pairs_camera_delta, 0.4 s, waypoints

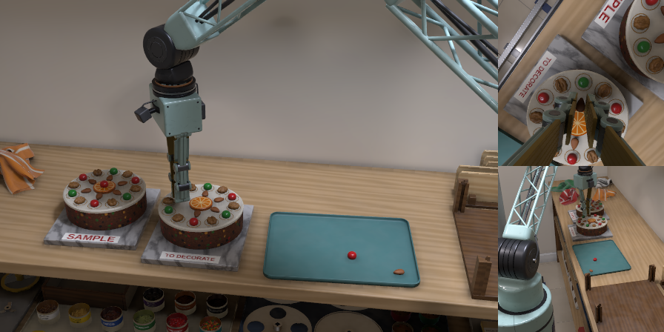R -154 53 1477, 0 88 48, -37 -45 81, 14. Camera 883, 0 -88 -48

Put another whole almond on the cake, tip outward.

position x=-1 y=+22 z=+13 grip=+15
